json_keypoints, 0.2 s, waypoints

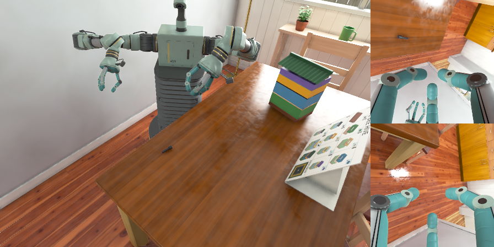R 504 -325 203, 76 -7 -64, 28 -87 41, 50, tips 0 -33 146, 28 17 146, -28 17 146. L 672 98 329, 40 -55 -74, 92 17 36, 20, tips 0 19 144, 16 -9 144, -15 -8 144. Base. Camera 1378 108 807, -74 -4 -68, -7 100 3
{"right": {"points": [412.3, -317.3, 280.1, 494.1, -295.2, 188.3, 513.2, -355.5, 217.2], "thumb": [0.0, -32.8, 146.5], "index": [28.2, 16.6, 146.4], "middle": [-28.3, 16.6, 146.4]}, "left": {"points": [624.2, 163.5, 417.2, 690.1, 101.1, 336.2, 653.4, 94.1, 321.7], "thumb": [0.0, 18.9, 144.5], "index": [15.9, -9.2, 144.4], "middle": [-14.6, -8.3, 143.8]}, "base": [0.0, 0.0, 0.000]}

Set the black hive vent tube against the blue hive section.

{"right": {"points": [412.3, -317.5, 280.1, 494.0, -295.2, 188.1, 513.3, -356.0, 217.2], "thumb": [0.0, -33.4, 146.9], "index": [28.8, 17.0, 146.9], "middle": [-28.8, 17.0, 146.9]}, "left": {"points": [625.9, 156.5, 395.8, 693.4, 92.4, 316.5, 652.3, 93.5, 294.5], "thumb": [0.0, 22.9, 146.5], "index": [20.0, -11.2, 146.4], "middle": [-19.6, -11.4, 146.9]}, "base": [-0.1, -0.1, 0.000]}
